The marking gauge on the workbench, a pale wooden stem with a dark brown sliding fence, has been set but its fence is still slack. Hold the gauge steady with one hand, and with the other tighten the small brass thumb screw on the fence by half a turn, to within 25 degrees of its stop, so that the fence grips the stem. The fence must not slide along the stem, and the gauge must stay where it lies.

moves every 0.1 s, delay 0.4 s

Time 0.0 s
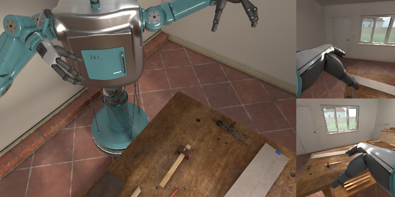C550 R443614381573568509524487404096t515488623i521606624m504606625e355640390 L567587403508566425404526513096t515512623i521394624m504394625e575601493

hold
Lm500502500
Li498500500m500519499
Li496500500m500544485
Li495500500m501555462
Lm502542456
Li498500500m502519468
Lm501505486
Lm500501494
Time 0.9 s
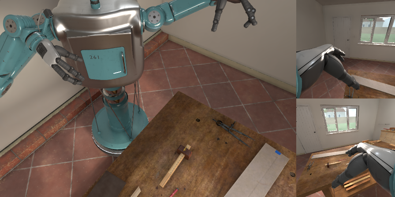C550 R443614381573568509524487404096t515488623i521606624m504606625e355640390 L567587403508566425404526513081t515512623i518394624m504438610e575601493

Lm500500495
R500502500 L500502499
R500509499e493502500 L500508499m500500498e501510496
R500517498e489506498 L500516498e502520493
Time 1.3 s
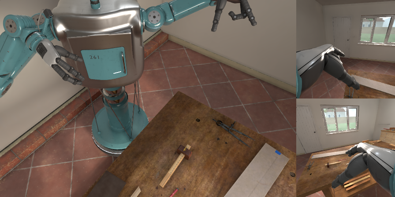C550 R443614381573568509524487404096t515488623i521606624m504606625e355640390 L567587403508566425404526513071t515512623i516395624m506457577e575601493

R500523498501500500500e491513496 L500523497e504529490
R500526498e492517497 L501527498501500500500e506534487
R500525500e493518497 L501526500e506534486
R500522500e496517495 L500522500e504530488
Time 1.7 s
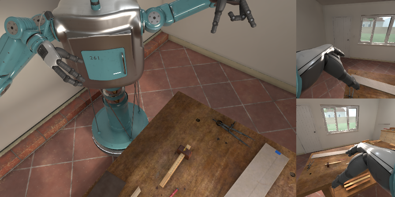C550 R443619380573568509524488404096t515488623i521606624m504606625e352642390 L567592402508566425404526513072t515512623i516395624m506457574e575606491

R500520499e498516493 L500520500e503527490
R500521500e498517493 L500521500e503528488
R500520501e499517493 L500521500e503528488
R500519500e499516493 L500520500e503528487
